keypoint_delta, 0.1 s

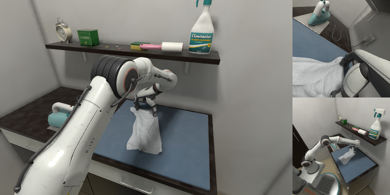R -5 556 772, 4 100 9, -82 -2 57, 106, tips 21 0 176, 34 127 178, 9 128 178, -14 57 94, -30 56 85. Camera 578, 0 51 86, 100 0 0

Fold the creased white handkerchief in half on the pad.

R500502500502502499494498503t500498499i500504499m500501500r500500500l500500500
